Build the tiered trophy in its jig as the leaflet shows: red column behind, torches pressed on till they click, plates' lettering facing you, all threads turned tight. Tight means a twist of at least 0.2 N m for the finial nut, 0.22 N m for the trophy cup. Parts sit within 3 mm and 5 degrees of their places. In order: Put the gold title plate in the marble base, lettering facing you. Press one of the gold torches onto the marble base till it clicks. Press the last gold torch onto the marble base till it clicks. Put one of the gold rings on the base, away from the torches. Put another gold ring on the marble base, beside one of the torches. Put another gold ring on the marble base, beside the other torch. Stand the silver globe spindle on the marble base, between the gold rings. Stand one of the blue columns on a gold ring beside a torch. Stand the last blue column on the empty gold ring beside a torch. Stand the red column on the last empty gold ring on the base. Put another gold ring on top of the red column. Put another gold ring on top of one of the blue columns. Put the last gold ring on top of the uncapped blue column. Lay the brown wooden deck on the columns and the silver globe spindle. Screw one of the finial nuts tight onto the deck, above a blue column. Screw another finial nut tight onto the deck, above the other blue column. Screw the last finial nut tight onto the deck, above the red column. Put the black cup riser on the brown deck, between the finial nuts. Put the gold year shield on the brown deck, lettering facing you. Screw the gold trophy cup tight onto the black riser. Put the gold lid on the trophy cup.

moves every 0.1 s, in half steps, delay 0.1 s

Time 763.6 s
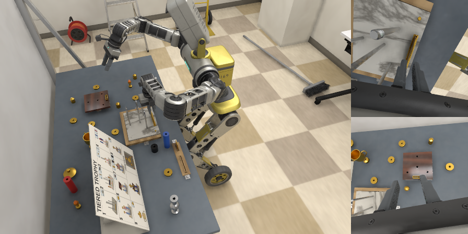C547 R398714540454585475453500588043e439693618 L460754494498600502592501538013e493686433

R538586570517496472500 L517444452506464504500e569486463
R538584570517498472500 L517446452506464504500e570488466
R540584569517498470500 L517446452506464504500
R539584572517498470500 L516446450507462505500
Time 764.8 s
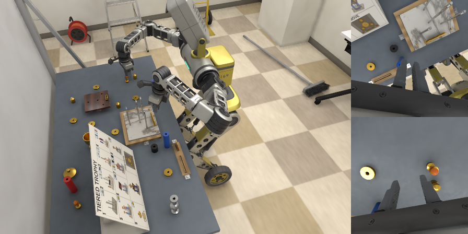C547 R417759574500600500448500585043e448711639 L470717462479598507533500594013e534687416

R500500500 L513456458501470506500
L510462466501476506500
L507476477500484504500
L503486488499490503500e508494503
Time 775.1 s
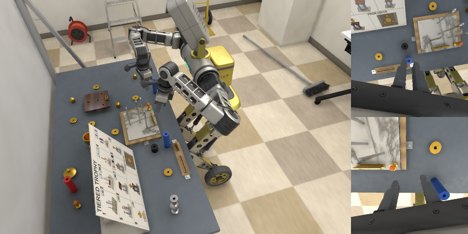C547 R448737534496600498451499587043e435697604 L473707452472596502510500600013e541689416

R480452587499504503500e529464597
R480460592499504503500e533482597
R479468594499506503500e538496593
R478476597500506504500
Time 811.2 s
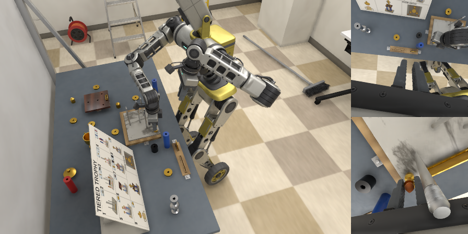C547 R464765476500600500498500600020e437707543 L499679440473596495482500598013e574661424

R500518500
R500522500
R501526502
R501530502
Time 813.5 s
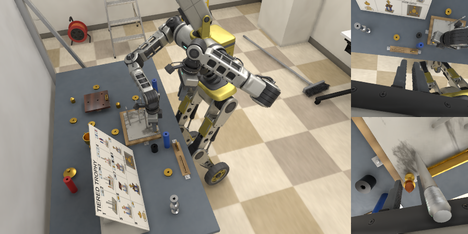C547 R464766476500600499498501600031e437707543 L499679440473596495482500598013e574661424

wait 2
R501474502502500499500
R501446502
R499426503501500502500
R492416506502498504530
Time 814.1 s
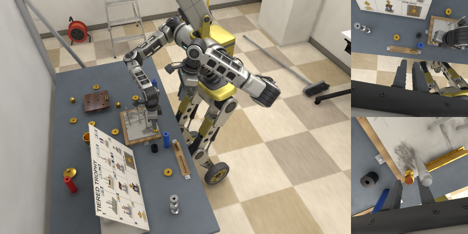C547 R464758476500600500498500600031e436705543 L499679440473596495482500598013e574661424

R478410519500494504500
R465408533499490507500
R457408540500488509500e466430532
R457410540501488511500e468410535
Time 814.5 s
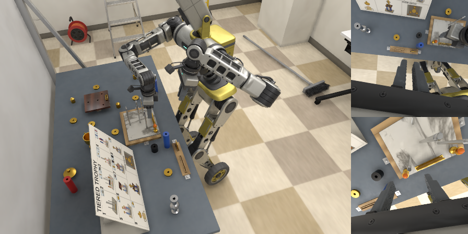C547 R457735483494600499491501600061e429690547 L499679440473596495482500598013e574661424

R456412541501488511500e473412542
R452414543500486509500e478416551
R447420547499484512500e480424561
R443428552498484514500e483442566
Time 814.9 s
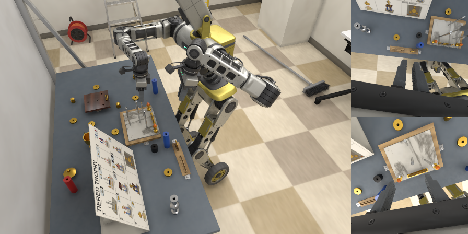C547 R448719491487599497482500598061e425676555 L499679440473596495482500598013e574661424

R435438558498482514500e485444580
R429452565496480515500e488454590
R425468570494480516500
R423482570494478516500
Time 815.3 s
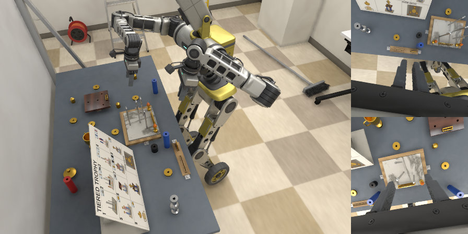C547 R433706504477597492468500595061e421664573 L499679440473596495482500598013e574661424

R421498571494478516500
R423512570493478517500
R425524570493478517500
R426532569493480517500
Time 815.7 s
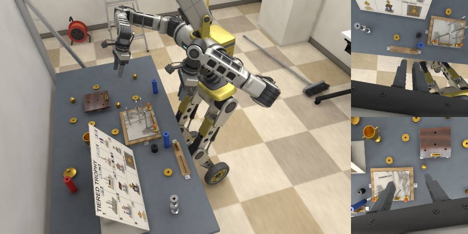C547 R414708522466592480451500587061e421670603 L499679440473596495482500598013e574661424

R429542565492480515500
R433550563491480513500
R436556560491482513500
R438560556491482513500
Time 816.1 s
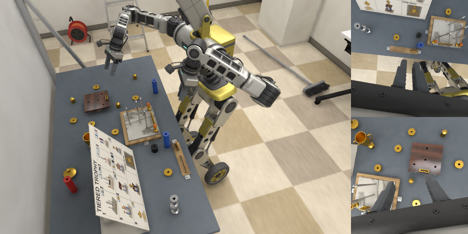C547 R399718536460586469438500579061e429679624 L499679440473596495482500598013e574661424

R440564555490482511500
R441566557492484511500
R443566556492484511500
R444566554489482510500
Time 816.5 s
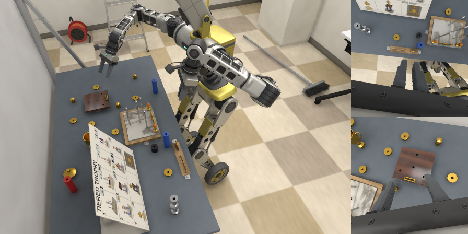C547 R386733548458581458428499570061e438684637 L499679440473596495482500598013e574661424

R444566554489482510500
R444566554489484510500
R446562550488484508500
R450558548488484508500
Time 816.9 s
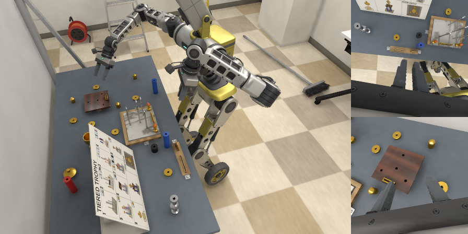C547 R376746558459575448421500561061e442685641 L499679440473596495482500598013e574661424

R451554546491486509500
R454552542491486509500
R458548538490486507500
R465548534492490506500e490540483
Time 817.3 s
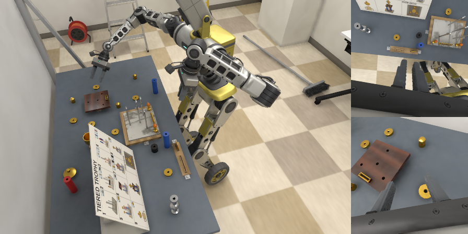C547 R364759570462567437414500552061e440690638 L499679440473596495482500598013e574661424

R476546525494492505500
R488538512
R495522503
R500512500
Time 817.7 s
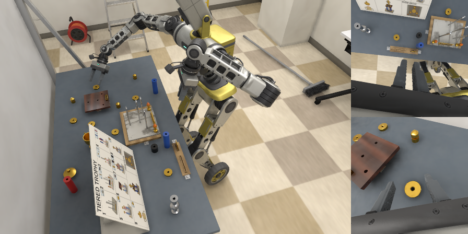C547 R360766573463565433413500549061e439696636 L499679440473596495482500598013e574661424

hold
hold
R500502500
R499512498500498500500
R498524496
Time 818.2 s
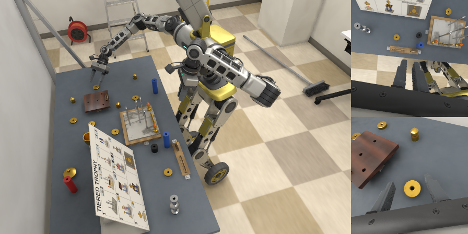C547 R360767573463565434413500549061e439697635 L499679440473596495482500598013e574661424

R498530496
R499528498
R500522500
R500514500
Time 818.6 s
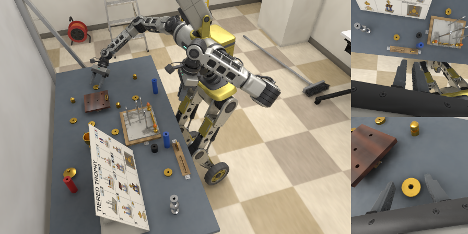C547 R360774572463565433412500548061e438701632 L499679440473596495482500598013e574661424

hold
hold
R500500500500500500460
R500500500500500500460
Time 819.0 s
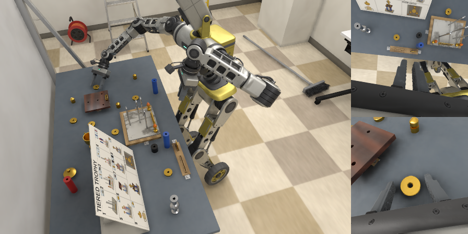C547 R360775572463565433412500548061e438702632 L499679440473596495482500598013e574661424

R500500500500500500460
R500500500500500500490
R500500500500500500490
R500500500500500500490
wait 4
R500474500
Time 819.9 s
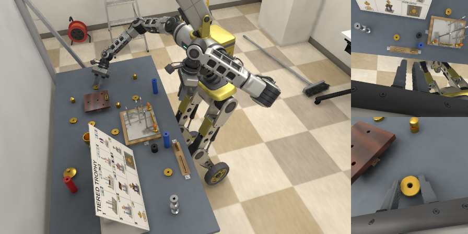C547 R360775572463565433412500548037e438702632 L499679440473596495482500598013e574661424

R504450494500498500500
R525442468500492500500
R547448440499484498500
R559454425499480498500
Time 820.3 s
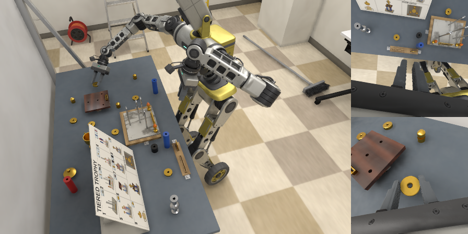C547 R364765568466565432410500544037e439697635 L499679440473596495482500598013e574661424

R566460420500478500500
R567462417500478500500
R566462415500478500500
R568464414500478500500
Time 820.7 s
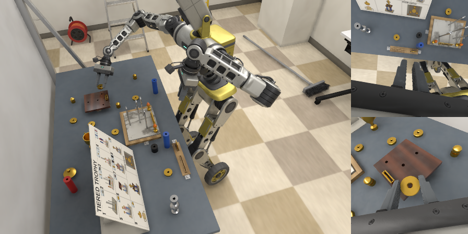C547 R380755548479565427404500527037e438692635 L499679440473596495482500598013e574661424

R566462415499478498500
R567462417499478498500e476492474
R567464417500478500500
R567462417500478500500
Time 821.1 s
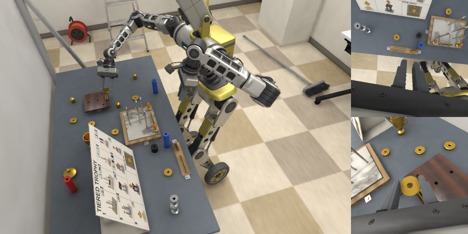C547 R394747529491565424401500511037e434691631 L499679440473596495482500598013e574661424

R567462417500478500500
R567462417500478500500
R567464417500478500500
R567462417497478499500
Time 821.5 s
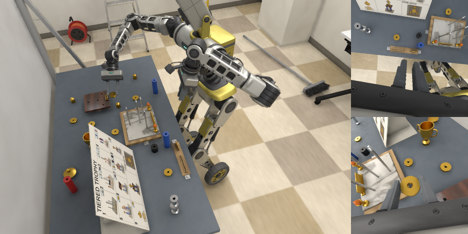C547 R409739511504565424400500494037e427691620 L499679440473596495482500598013e574661424

R567462419497478499500
R567464419500478500500e472492432
R564466420500478500500e473484426
R553482435500482500500e481494434
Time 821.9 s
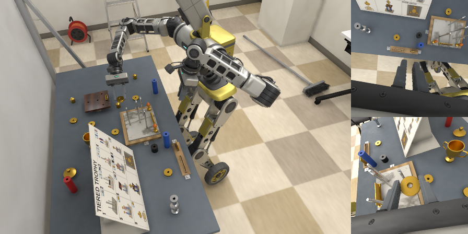C547 R424731493517565426403500477037e421690605 L499679440473596495482500598013e574661424

R539500452500488500500
R521512474500494500500
R507516492
R500512500
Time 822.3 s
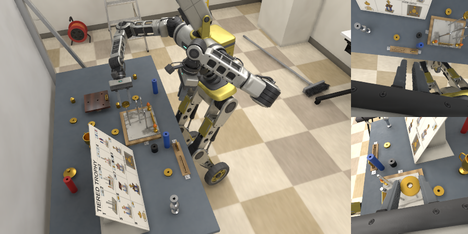C547 R429732486521565427404500472037e419690598 L499679440473596495482500598013e574661424

R500504500
hold
hold
R500502500
R497506499500498500500
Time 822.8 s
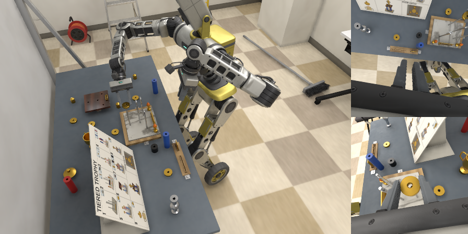C547 R429733486521565427404500472037e420691598 L499679440473596495482500598013e574661424

R497510499
R497510499
R497512499
R500512500
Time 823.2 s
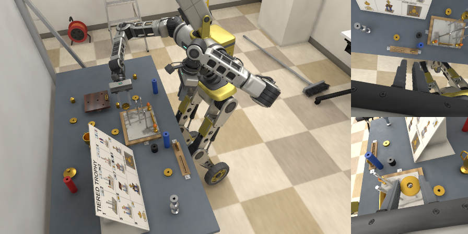C547 R429736486522565427404500471037e420693598 L499679440473596495482500598013e574661424

R500512500
R500512500
R500512500
R500508500
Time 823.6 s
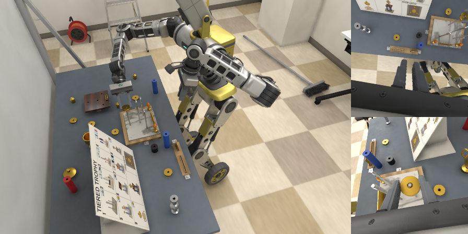C547 R429738486522565427404500471037e420693597 L499679440473596495482500598013e574661424

hold
hold
R501504502
R501524502
R500546500
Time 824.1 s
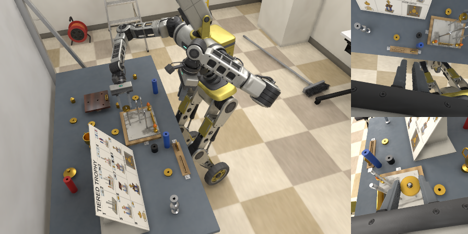C547 R429739486522565427404500471037e420694597 L499679440473596495482500598013e574661424

R500564500
R500576500
R500580500
R500576500
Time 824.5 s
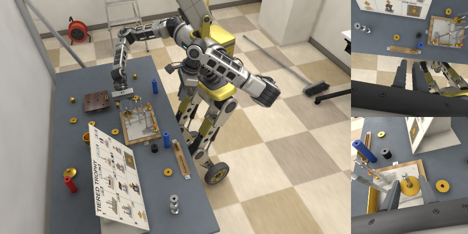C547 R429754486522565427404500471037e422703596 L499679440473596495482500598013e574661424

R501568502
R500556500
R500538500
R500522500
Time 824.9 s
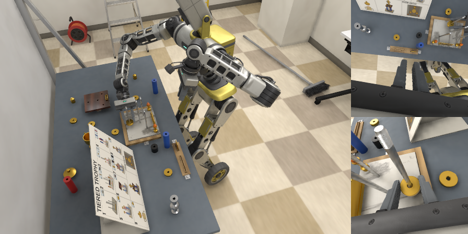C547 R429768486522565427404500471037e424710594 L499679440473596495482500598013e574661424

R500510500
hold
hold
R500500500500500500513
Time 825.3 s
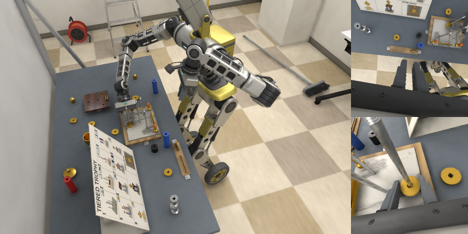C547 R429770486522565427404500471037e424710594 L499679440473596495482500598013e574661424

hold
hold
hold
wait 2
R498476501 L495522494501502502540
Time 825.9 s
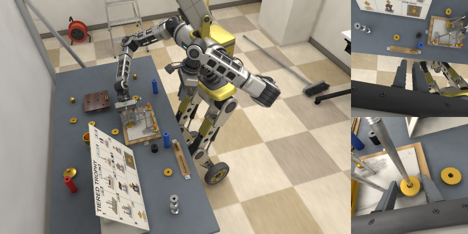C547 R429770486522565427404500471050e424710594 L499679440473596495482500598013e574661424

R499454507500504500500e488466512 L489548487499502503540
R497444526505512502500e484444527 L485572478500504504540
R495444549511518504500 L481586474498504505500
R492444562514522502500 L480594472498504505500
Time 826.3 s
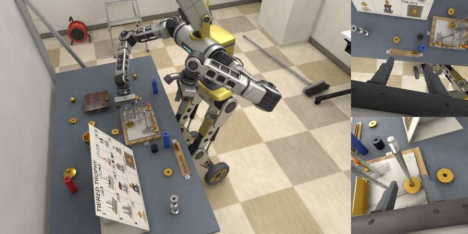C547 R428760490517567428403500477050e422703597 L496691436470595495484500599061e576666423

R492448566516526501500 L480596472499506507500
R493450568516526501500 L480598472499506507500
R493450568515526499500 L479598470499506507500
R491450569515526499500 L479598470498506505500
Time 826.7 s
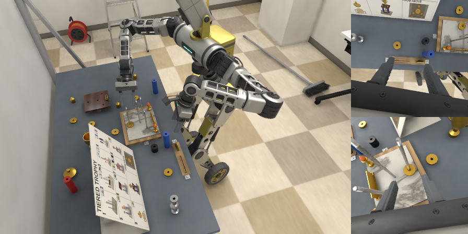C547 R426747506501576435400500498050e424691613 L491715429466594496489500599061e581676423

R491450569515526499500 L479598470500504504500
R494450570516528497500 L479598470501504506500
R494448570516528497500 L479598470499506507500
R494450570516526497500 L479598470499506507500
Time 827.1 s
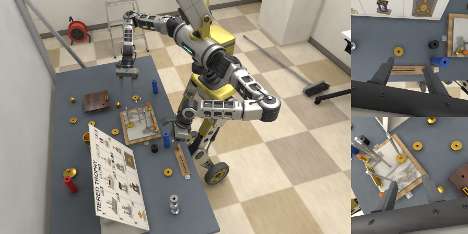C547 R425736522489582445402500519050e429685624 L487737423462592497493500600061e579679422

R494450571515526495500 L477598471499504507500
R496450571517526494500 L477596471499504507500
R496448571516526492500 L480592472499504507500
R496448571514526493500 L484580476498504505500
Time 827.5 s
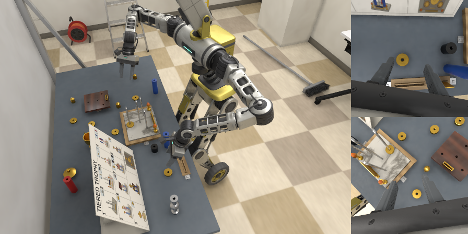C547 R424726535482588456407500536050e433681631 L482755417458591499496500600061e574680420

R496448571514526493500 L489564486
R496448571515526490500 L494544492
R496450571515524490500 L498526496501500502500
R499454563512522492500 L499510498
